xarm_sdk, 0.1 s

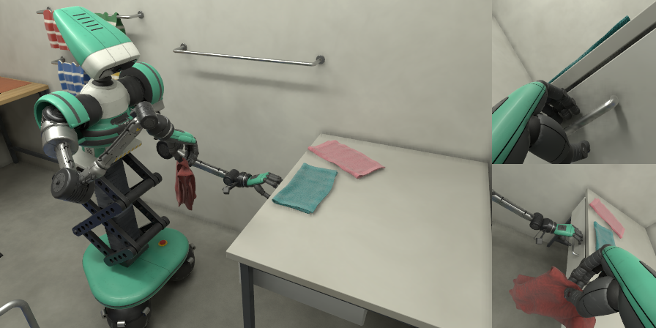R 525 -145 401, -1 0 -100, 30 95 0, 0, tips 17 43 122, 19 61 126, 5 57 125, -12 53 122, -27 54 109. L 705 193 110, 84 -1 -55, -55 0 -84, 40, tips 15 -19 124, 21 -74 125, 4 -75 125, -13 -75 121, -28 -77 109. Base. Camera 1197 -952 976, -42 76 -50, 89 46 -4
right.set_servo_cartesian([525.3, -145.5, 401.0, -179.9, -0.5, 162.3])
right.set_gripper_position(4)
right.move_thumb(16.7, 43.4, 122.5)
right.move_index(18.8, 60.7, 125.6)
right.move_middle(4.8, 57.1, 124.6)
right.move_ring(-12.1, 53.2, 122.1)
right.move_little(-27.5, 54.3, 109.2)
left.set_servo_cartesian([705.4, 193.4, 109.5, -123.0, -0.2, -90.2])
left.set_gripper_position(355)
left.move_thumb(15.0, -19.1, 124.3)
left.move_index(21.4, -73.9, 125.3)
left.move_middle(3.9, -74.5, 125.3)
left.move_ring(-12.6, -74.7, 121.2)
left.move_little(-27.6, -77.0, 109.3)
base.move(0.0, 0.0, 0.0)

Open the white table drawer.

right.set_servo_cartesian([525.2, -145.4, 401.5, -179.9, -0.5, 162.2])
right.set_gripper_position(0)
right.move_thumb(21.5, 79.6, 99.2)
right.move_index(19.5, 34.9, 114.2)
right.move_middle(4.9, 46.4, 119.2)
right.move_ring(-12.0, 53.6, 122.0)
left.set_servo_cartesian([708.8, 193.9, 109.7, -123.0, -0.3, -90.2])
left.set_gripper_position(356)
left.move_thumb(14.9, -19.3, 124.1)
left.move_index(21.3, -73.1, 125.3)
left.move_ring(-12.6, -73.9, 121.2)
left.move_little(-28.0, -76.4, 109.3)
base.move(-0.1, 0.0, 0.0)
